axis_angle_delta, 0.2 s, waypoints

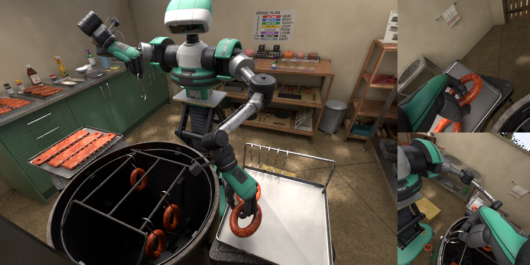R 401 -21 1329, -20 -2 -98, -19 98 1, 0, tips 13 41 124, 17 51 125, 6 44 67, -10 41 59, -21 40 53. L 604 473 1041, 5 -1 -100, -23 -97 0, 19, tips 15 -30 124, 23 -63 125, 6 -63 125, -10 -42 56, -22 -41 51. Base. Camera 958 571 1566, -71 -43 -56, -48 87 -6

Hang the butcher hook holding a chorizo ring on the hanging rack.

right position: 0.0 0.0 0.0; thumb: 0.3 0.6 -0.2; index: 0.1 -0.5 -0.2; middle: 0.0 0.0 0.0; ring: 0.0 0.0 0.0; little: 0.0 0.1 -0.1
left position: 0.0 0.0 5.7; rotation: -0.13 -0.39 -0.91 6.0; gripper: 0.4; thumb: 0.2 -1.5 -0.4; index: -0.1 0.8 -0.2; middle: 0.0 0.7 -0.2; ring: 0.0 0.0 0.0; little: 0.0 0.0 0.0
base: 0.0 0.0 0.0
